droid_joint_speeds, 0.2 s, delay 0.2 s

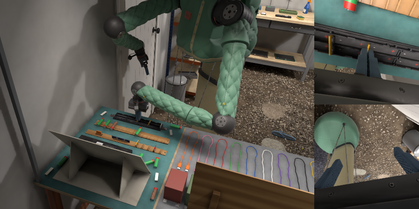R joints 83 -17 146 138 -50 -50 -121, 226 -394 86, -29 0 -96, -19 -98 6, 110. L joints 29 33 -67 113 39 -94 107, 529 53 28, 0 0 -100, 63 -77 0, 2. Torso joints 917. Base. Camera 1153 1152 1004, -47 -68 -57, -84 53 6

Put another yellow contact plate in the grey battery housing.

[0.00, 0.00, 0.00, 0.00, 0.00, 0.00, 0.00, 0.00, 0.00, 0.00, 0.00, 0.00, 0.00, 0.00, 0.00, 0.84, 0.000, 0.000, 0.000, 0.00]
